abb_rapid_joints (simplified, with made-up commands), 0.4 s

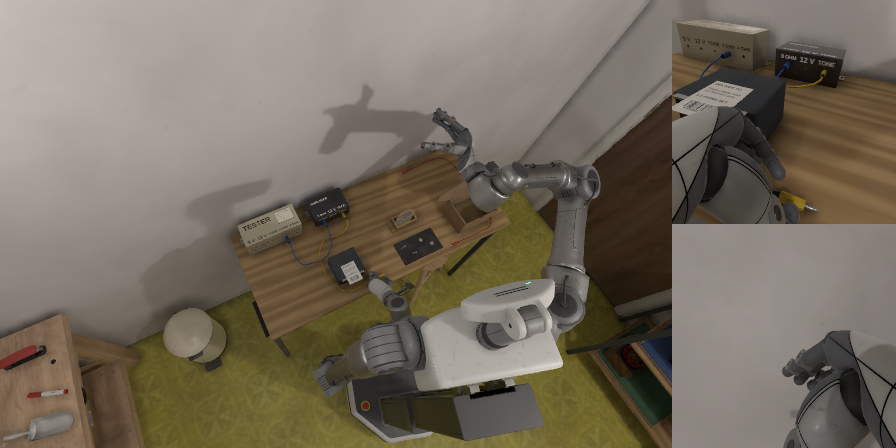R joints 86 48 -38 126 -154 82 -17, 595 20 735, 55 83 12, 83 -55 -5, 104, tips 9 -10 133, 25 112 135, 7 113 135, -11 113 131. L joints -6 24 -64 111 -45 -79 138, 406 96 31, 50 -37 -79, -59 -81 0, 14, tips 16 -30 122, 18 -72 123, 7 -47 80, -11 -43 71. Torso joints 895. Base. Camera -22 416 1521, 42 -10 -90, -16 -99 4
T_ROB_R: MoveAbsJ [85.5,48.5,-38.2,126.4,-154.3,82.3,-17.1], v10, fine, tool0;
T_ROB_R: g_MoveTo 103.7;
T_ROB_R: Set_thumb [8.8,-10.0,133.1];
T_ROB_R: Set_index [24.9,112.2,134.9];
T_ROB_R: Set_middle [6.5,112.7,135.3];
T_ROB_R: Set_ring [-11.4,113.1,131.3];
T_ROB_L: MoveAbsJ [-5.8,24.1,-63.6,110.9,-45.5,-78.7,137.9], v10, fine, tool0;
T_ROB_L: g_MoveTo 13.5;
T_ROB_L: Set_thumb [16.3,-29.8,122.0];
T_ROB_L: Set_index [17.7,-71.9,123.1];
T_ROB_L: Set_middle [6.7,-47.1,80.1];
T_ROB_L: Set_ring [-11.0,-43.3,70.9];
Set_torso [894.8];
Set_base [0.0,0.0,0.0];

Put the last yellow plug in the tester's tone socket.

T_ROB_R: MoveAbsJ [85.5,48.5,-38.2,126.5,-154.3,82.4,-17.1], v10, fine, tool0;
T_ROB_L: MoveAbsJ [-4.3,23.8,-63.9,105.6,-45.2,-75.9,141.3], v80, fine, tool0;
T_ROB_L: g_MoveTo 14.7;
T_ROB_L: Set_thumb [15.9,-29.8,121.9];
T_ROB_L: Set_index [17.1,-72.0,122.9];
T_ROB_L: Set_middle [6.6,-47.5,79.8];
T_ROB_L: Set_ring [-11.1,-43.3,71.0];
Set_base [0.2,0.1,0.0];
